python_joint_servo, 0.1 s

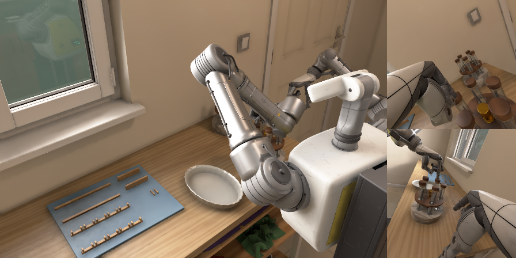R joints 37 64 -5 94 119 -96 -28, 556 -367 1027, -24 28 -93, 35 92 19, 73, tips 9 -10 133, 16 112 134, 7 47 80, -11 43 71. L joints 122 25 -104 134 55 -91 151, 501 -99 1045, 36 -6 -93, -93 -13 -35, 0, tips 22 -48 87, 18 -57 136, 6 -47 80, -11 -43 71. Torso joints 669. Base. Camera -424 741 1799, 73 -42 -54, -50 -86 -1
right.servo_j([0.653, 1.125, -0.089, 1.647, 2.077, -1.673, -0.495])
right.gripper.move(0.073)
right.move_thumb(0.009, -0.010, 0.133)
right.move_index(0.016, 0.112, 0.134)
right.move_middle(0.007, 0.047, 0.080)
right.move_ring(-0.011, 0.043, 0.071)
left.servo_j([2.126, 0.429, -1.815, 2.342, 0.952, -1.586, 2.628])
left.gripper.move(0.000)
left.move_thumb(0.022, -0.048, 0.087)
left.move_index(0.018, -0.057, 0.136)
left.move_middle(0.006, -0.047, 0.080)
left.move_ring(-0.011, -0.043, 0.071)
torso.move(0.669)
base.move(0.000, 0.000, 0.000)

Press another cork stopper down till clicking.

right.servo_j([0.663, 1.121, -0.094, 1.636, 2.075, -1.678, -0.496])
right.move_thumb(0.008, -0.010, 0.133)
right.move_middle(0.007, 0.046, 0.079)
left.servo_j([2.098, 0.419, -1.837, 2.323, 0.939, -1.565, 2.623])
left.move_thumb(0.023, -0.048, 0.088)
left.move_index(0.019, -0.051, 0.134)
left.move_ring(-0.011, -0.044, 0.072)
torso.move(0.667)
